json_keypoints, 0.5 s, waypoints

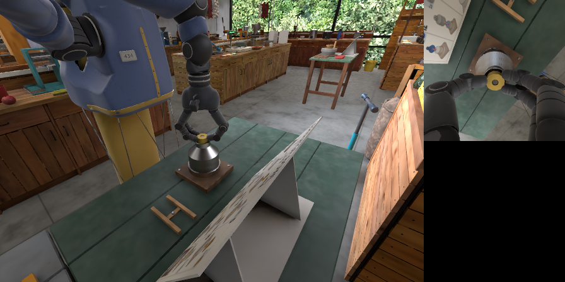R 629 -148 140, -1 0 -100, -92 -40 1, 25, tips 0 -24 158, 15 22 159, -15 24 160. Base. Camera 977 -546 452, -53 67 -52, 80 60 -3
{"arm": {"points": [630.0, -147.8, 260.0, 649.7, -139.2, 139.8, 608.4, -157.3, 140.2], "thumb": [0.0, -24.4, 158.3], "index": [15.2, 22.4, 159.0], "middle": [-15.2, 24.1, 160.1]}, "base": [0.0, 0.0, 0.000]}

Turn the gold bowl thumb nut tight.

{"arm": {"points": [627.6, -145.3, 259.4, 639.8, -152.8, 139.3, 613.4, -137.9, 139.5], "thumb": [0.0, -12.6, 152.4], "index": [15.2, 13.1, 154.9], "middle": [-15.2, 13.0, 155.4]}, "base": [-0.1, 0.1, 0.001]}
